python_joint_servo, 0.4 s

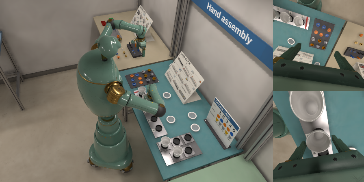R joints 68 29 -99 106 -143 91 -35, 359 -96 83, -1 0 -100, 100 -1 -1, 85. L joints 112 60 -97 114 141 -116 96, 402 282 373, 1 0 -100, -6 100 0, 110. Torso joints 463. Base. Camera -170 -1174 1547, 24 64 -73, 94 -33 2
right.servo_j([1.192, 0.506, -1.735, 1.846, -2.501, 1.587, -0.607])
right.gripper.move(0.085)
left.servo_j([1.952, 1.046, -1.696, 1.992, 2.459, -2.022, 1.674])
left.gripper.move(0.110)
torso.move(0.463)
base.move(0.000, 0.000, 0.000)

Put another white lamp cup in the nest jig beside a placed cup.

right.servo_j([1.236, 0.537, -1.727, 1.904, -2.477, 1.621, -0.619])
